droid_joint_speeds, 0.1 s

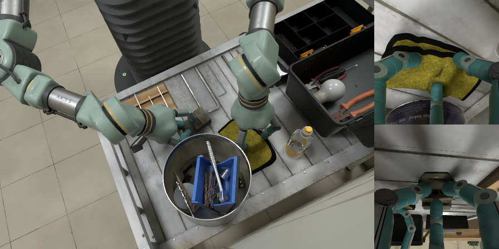R joints 67 31 -75 74 -103 81 35, 561 -87 21, -6 57 -82, -91 31 28, 18, tips 0 -17 146, 15 8 146, -16 9 147. L joints 76 2 -79 42 -141 96 70, 665 49 21, 14 0 -99, 50 86 7, 47, tips 0 32 147, 27 -15 146, -27 -16 147. Torso joints 208. Base. Camera 858 -147 643, -43 9 -90, 44 89 -12

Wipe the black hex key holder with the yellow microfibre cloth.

[0.00, 0.00, 0.00, 0.00, 0.00, 0.00, 0.00, 0.78, 0.000, -0.009, -0.001, 0.000, 0.000, 0.000, 0.000, 0.000, 0.000, 0.00, 0.00, 0.00, 0.00, 0.00, 0.00, 0.00, 0.72, 0.000, -0.025, 0.000, -0.019, 0.013, 0.002, 0.021, 0.011, 0.000, 0.000, 0.000, 0.000, 0.00]
